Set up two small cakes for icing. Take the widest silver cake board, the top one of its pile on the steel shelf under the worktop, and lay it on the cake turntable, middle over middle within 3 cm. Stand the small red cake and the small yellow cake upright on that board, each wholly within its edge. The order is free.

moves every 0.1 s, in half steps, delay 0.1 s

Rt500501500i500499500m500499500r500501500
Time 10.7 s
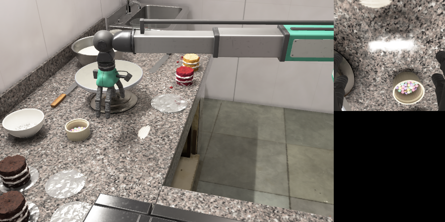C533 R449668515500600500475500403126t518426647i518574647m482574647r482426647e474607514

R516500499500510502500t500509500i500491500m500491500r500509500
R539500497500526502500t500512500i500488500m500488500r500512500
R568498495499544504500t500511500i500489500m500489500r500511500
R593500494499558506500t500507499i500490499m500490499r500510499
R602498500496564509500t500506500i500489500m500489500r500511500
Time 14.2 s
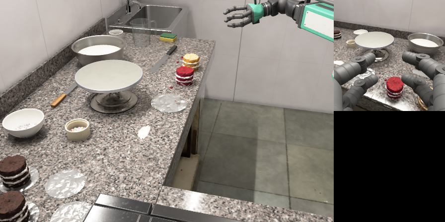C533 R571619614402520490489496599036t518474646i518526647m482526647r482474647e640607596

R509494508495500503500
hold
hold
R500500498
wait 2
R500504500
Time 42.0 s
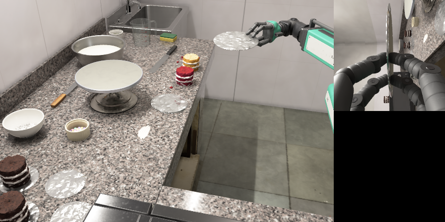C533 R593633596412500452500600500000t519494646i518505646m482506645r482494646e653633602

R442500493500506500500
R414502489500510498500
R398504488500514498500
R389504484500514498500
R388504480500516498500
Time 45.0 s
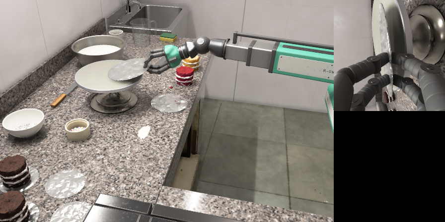C533 R481657573408539502539592499000t519494645i518506646m482508646r482495646e560633561

R502526500499500485500
R502524500501500486500
R504522501500500488500t500521487i500469482m500472484r500530480
R502514500500500492500
R500506500t500518489i500467480m500470483
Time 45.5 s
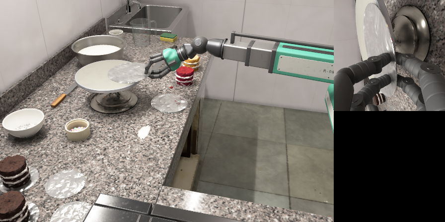C533 R482663573413548502548587499000t519497643i518508648m482509647r482495646e558633561

hold
hold
Ri500466479m500470482
hold
R500504500
hold
Rt500517490m500469481
R500504500500500498500
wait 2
Rt500509496i500481491m500483492r500516492
Rt500500499i500499500m500499500r500501500
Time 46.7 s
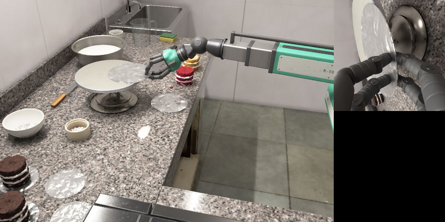C533 R482664573413549502549587499000t519497644i518508648m482509647r482495646e558633561

Rt500499500i500501500m500501500r500499500
Rt500498500i500502500m500503500r500497500
Rt500497500i500503499m500503499r500496499
Rt500491501i500510498m500507499r500490500
Rt500480502i500517498m500514499r500482500
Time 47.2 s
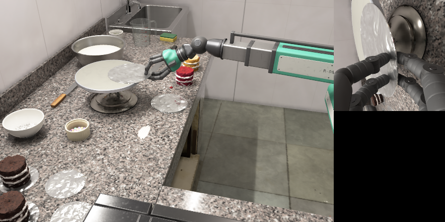C533 R482664573413550502550587499006t519491644i518514648m482514647r482490646e558633561

Rt500484502i500514499
Ri500508500
Rt500497501i500502500r500496501
Rm500501500
hold
R512500500
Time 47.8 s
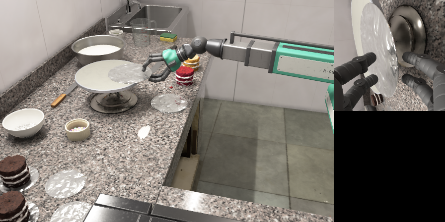C533 R482664573413550502550587499036t519474647i518526647m482526647r482474647e558633561

R533498498
R545494499506496503500
R543492498516492503500
R531490500528486503500
R516488499538480505500
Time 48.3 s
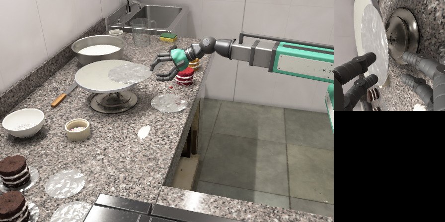C533 R491663572412548502548587508036t519474647i518526647m482526647r482474647e567633560

R504488499546476505500
R498488500552474504500
R496488501552474504500
R496486501554474504500
R496486501556474505500
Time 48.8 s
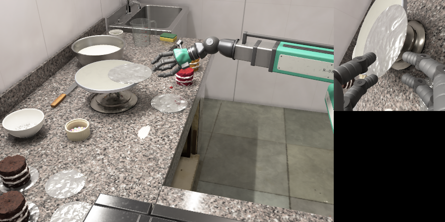C533 R492659572410543502536574557036t519474647i518526647m482526647r482474647e570633560

R496486501556476505500
R494486501556476505500
R494486499558476505500
R496486499558478505500
R496486499556478505500
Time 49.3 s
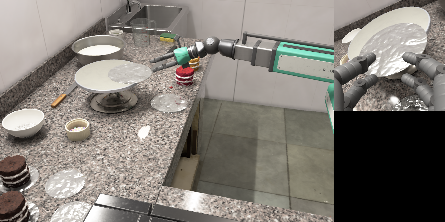C533 R490656573407536502515533593036t519474647i518526647m482526647r482474647e570633560

R496488499548482505500
R498490502534488505500
R500494500522492502500
hold
hold
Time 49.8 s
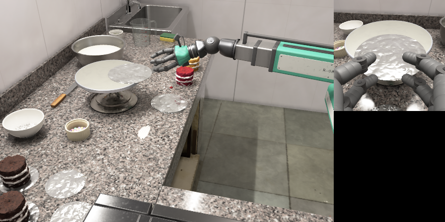C533 R490653572405532502502500600036t519474647i518526647m482526647r482474647e570633560

hold
R495514503500498492500
R491528506499496485500
R489526506499496485500
R487518504500498490500
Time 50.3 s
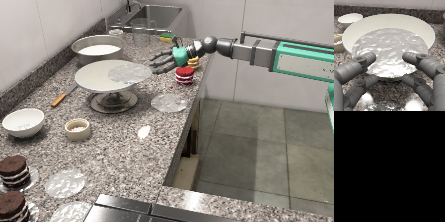C533 R488657573408538500500500600036t519474647i518526647m482526647r482474647e568633561

R479510502
R467504500
R459500500
R455500499
R457500500
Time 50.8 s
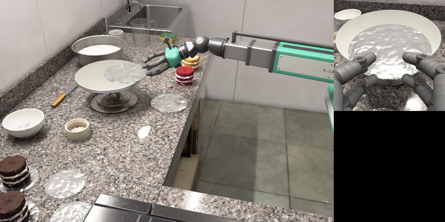C533 R480659574409541500500500600036t519474647i518526647m482526647r482474647e560633563

R463500501
R480500500
R494500499
hold
R500500500
